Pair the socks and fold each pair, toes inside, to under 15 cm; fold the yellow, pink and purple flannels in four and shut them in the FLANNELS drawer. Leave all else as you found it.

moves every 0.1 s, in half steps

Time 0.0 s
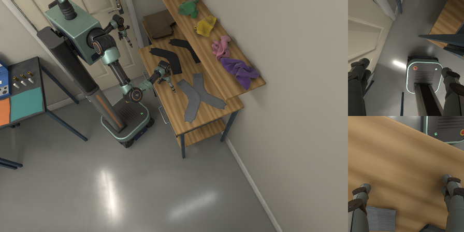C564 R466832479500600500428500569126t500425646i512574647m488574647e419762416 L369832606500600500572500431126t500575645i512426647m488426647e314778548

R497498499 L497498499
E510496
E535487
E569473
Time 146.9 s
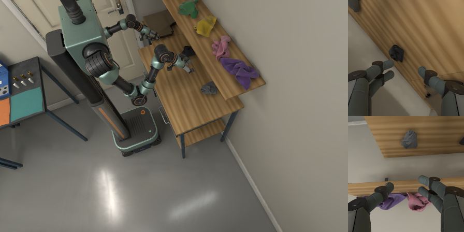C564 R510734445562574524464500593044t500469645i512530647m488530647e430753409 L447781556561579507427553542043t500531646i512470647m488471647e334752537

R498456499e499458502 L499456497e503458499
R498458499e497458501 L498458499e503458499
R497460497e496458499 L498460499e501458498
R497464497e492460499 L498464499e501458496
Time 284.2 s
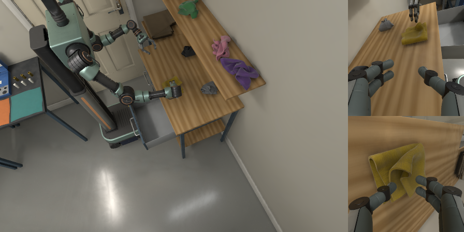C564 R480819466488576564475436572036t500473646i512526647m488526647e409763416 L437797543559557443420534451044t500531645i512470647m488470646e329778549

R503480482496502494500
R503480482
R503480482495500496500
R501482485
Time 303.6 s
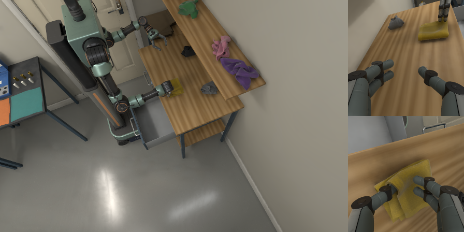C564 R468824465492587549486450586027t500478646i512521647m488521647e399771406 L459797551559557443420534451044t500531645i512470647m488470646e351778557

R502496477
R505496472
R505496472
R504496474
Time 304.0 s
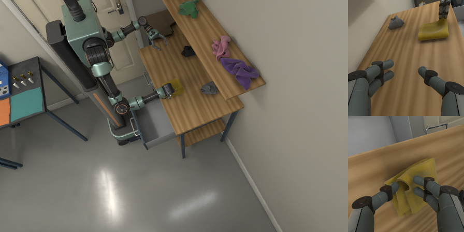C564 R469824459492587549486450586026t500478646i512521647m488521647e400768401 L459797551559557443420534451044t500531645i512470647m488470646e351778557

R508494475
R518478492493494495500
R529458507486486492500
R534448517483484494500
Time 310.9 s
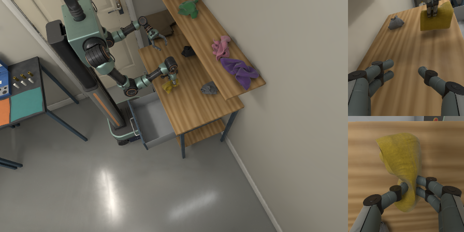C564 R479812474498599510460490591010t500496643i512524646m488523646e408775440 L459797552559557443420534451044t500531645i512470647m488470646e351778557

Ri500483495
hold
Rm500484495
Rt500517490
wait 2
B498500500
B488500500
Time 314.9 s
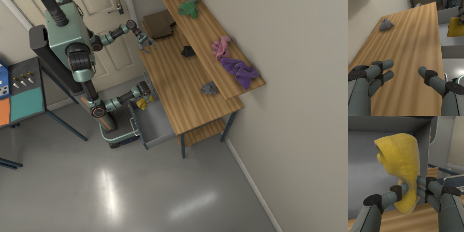C564 R427832449492597521460478589010t500497643i512524647m488523646e361774401 L437797543559557443420534451044t500531645i512470647m488470646e329778549

R494568500489498496500
R494566500491498496500
R498564499
R500566500497500497500
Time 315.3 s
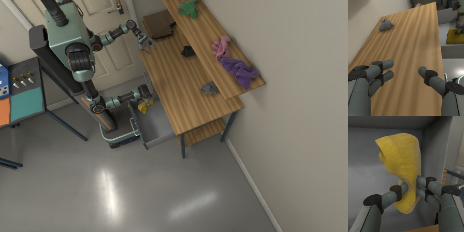C564 R426847449493599516459483590010t500497643i512524647m488523646e357776410 L437797543559557443420534451044t500531645i512470647m488470646e329778549

R500564500497498497500
R497564501496498499500
R498562499496498499500i500483494
R500544494
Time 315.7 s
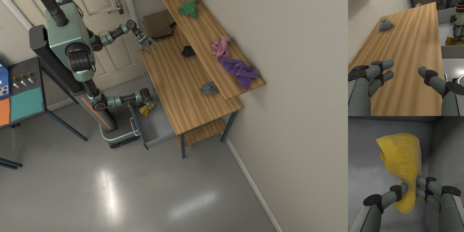C564 R427860449494599513458485589010t500496643i512524646m488523646e359777415 L437797543559557443420534451044t500531645i512470647m488470646e329778549

R502530488497500497500
R504520484
R504520484496500499500
R504520484496500499500
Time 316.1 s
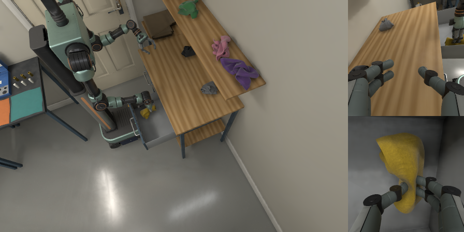C564 R428866446495599511458488590010t500496643i512523646m488523646e360777415 L437797543559557443420534451044t500531645i512470647m488470646e329778549

R505520487496500499500
R502516488494500498500t500518490
R502512490493500497500
R501510492493500495500
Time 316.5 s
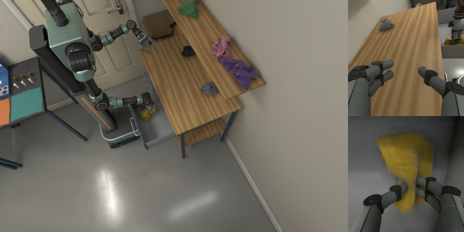C564 R429869443497600507458492590010t500496644i512523646m488523646e362778416 L437797543559557443420534451044t500531645i512470647m488470646e329778549

R502508494493500495500
R500504496
hold
hold
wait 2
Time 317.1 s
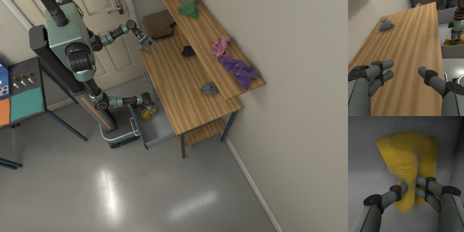C564 R429870443499600505458495590010t500496644i512523646m488522646e362778417 L437797543559557443420534451044t500531645i512470647m488470646e329778549

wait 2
R500502500498500499500
R499506502496500499500
R497508503496500499500
R497508503496500499500
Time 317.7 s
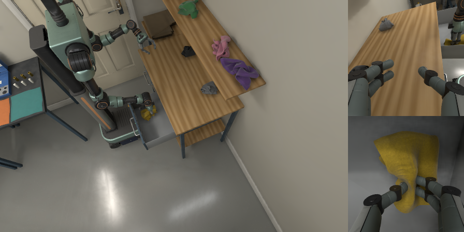C564 R429872443499600503458497591010t500496644i512523646m488522646e362778418 L437797543559557443420534451044t500531645i512470647m488470646e329778549

R497508501494500498500
R499508502
hold
R498502499498500499500
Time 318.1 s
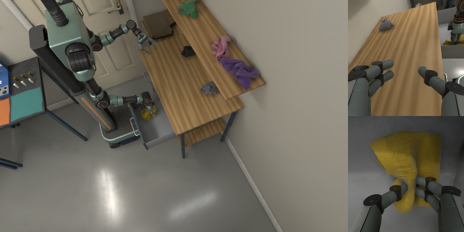C564 R429873443500600501458499591010t500496644i512523646m488522646e362778420 L437797543559557443420534451044t500531645i512470647m488470646e329778549

hold
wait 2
Ri500484495
R500500496t500507495i500491497m500492497
R500498494t500485501i500503500m500504500
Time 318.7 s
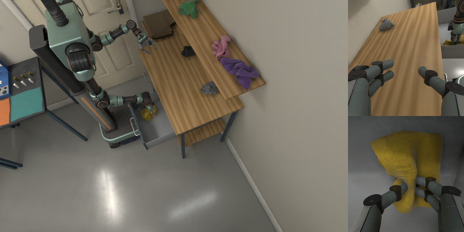C564 R429873443500600500458500591010t500495644i512523646m488522646e362778420 L437797543559557443420534451044t500531645i512470647m488470646e329778549

Rt500473502i500511501m500512501
R500496496t500474501i500513501m500514501
R500496496t500478500i500513501
R502496494t500490499i500509500m500504500
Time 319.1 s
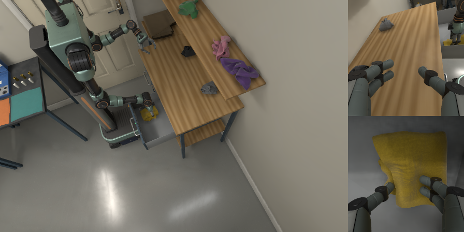C564 R429873442500600500458500591051t500467646i512534647m488534647e362778419 L437797543559557443420534451044t500531645i512470647m488470646e329778549

R501496496t500497500i500506500
R501496496
R500496496i500501500
R500496496i500497500
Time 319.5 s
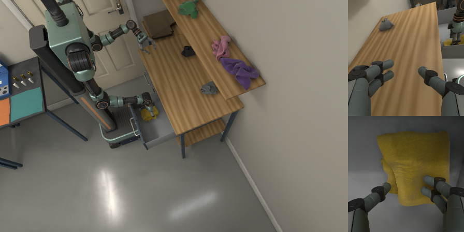C564 R430872441500600500458500591057t500463646i512539647m488535647e362778418 L437797543559557443420534451044t500531645i512470647m488470646e329778549

R500496496
R502496494
R502494494i500498500
R501482498
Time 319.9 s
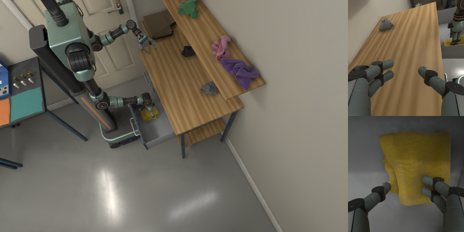C564 R430872440500600500458500591055t500464646i512537647m488535647e362778417 L437797543559557443420534451044t500531645i512470647m488470646e329778549

R498468499
R499454497
R500448496
R499464497
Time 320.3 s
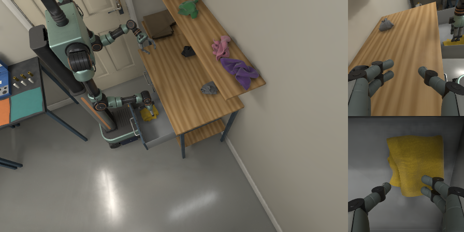C564 R430863440500600500458500591055t500464646i512536647m488535647e360777414 L437797543559557443420534451044t500531645i512470647m488470646e329778549

hold
hold
hold
R502472494507500503500
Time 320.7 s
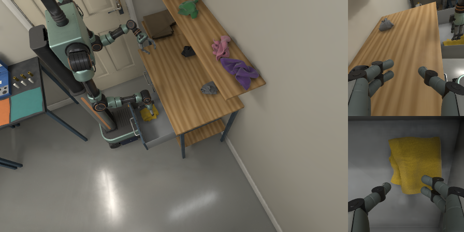C564 R430862440500600500458500591055t500464646i512536647m488535647e359777414 L437797543559557443420534451044t500531645i512470647m488470646e329778549

R505446487515502506500
R506436483517502506500
R506436485519502507500
R508436486518504509500
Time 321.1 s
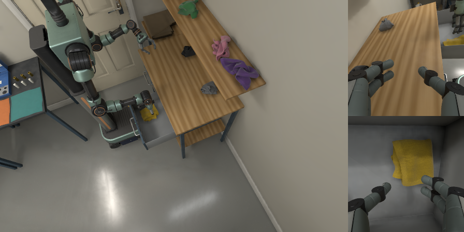C564 R432850437496599511459488591055t500464646i512536647m488535647e362774402 L437797543559557443420534451044t500531645i512470647m488470646e329778549

R507440488516504508500
R503462493511502504500
hold
hold
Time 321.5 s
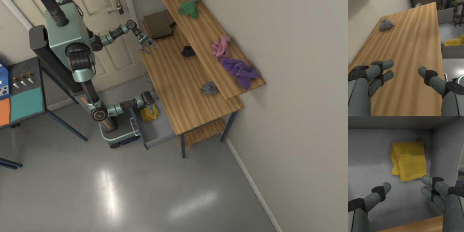C564 R432842435493598520461479590055t500464646i512536647m488535647e365770393 L437797543559557443420534451044t500531645i512470647m488470646e329778549

hold
R506508483511500504500t500505500i500495500m500495500
R514518465522502511500
R515524455525504512500t500505500i500495500m500495500
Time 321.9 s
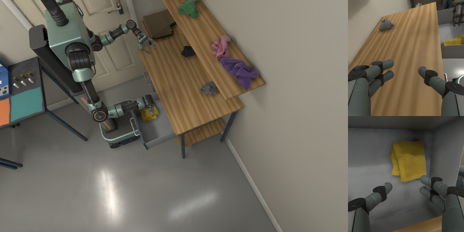C564 R434844432489596527463471588049t500467646i512533647m488532647e368768389 L437797543559557443420534451044t500531645i512470647m488470646e329778549

R515524455526504510500t500501500i500499500m500499500
R515524455526504510500t500507499i500495499m500495499
R516524459526502510500t500502500i500497500m500497500
R514536465524502509500t500506499i500495499m500495499
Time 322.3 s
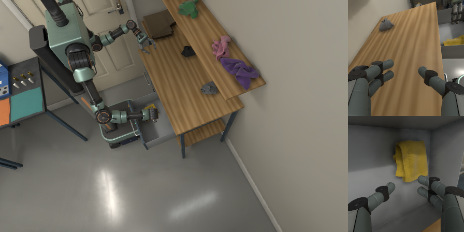C564 R437849423482588545468452582040t500472645i512529646m488528646e376764386 L437797543559557443420534451044t500531645i512470647m488470646e329778549

R510548469522502509500t500499500i500499500m500500501
R506546479517500506500m500501500
R503540482513500505500
R502534484511500504500
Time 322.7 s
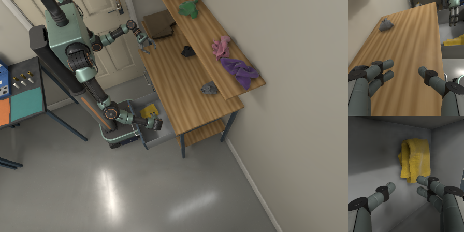C564 R440858418478579557471439574039t500471645i512527646m488528646e388766393 L437797543559558443420534451044t500531645i512470647m488470646e329778549

R500526489509500504500
hold
R497502497
hold
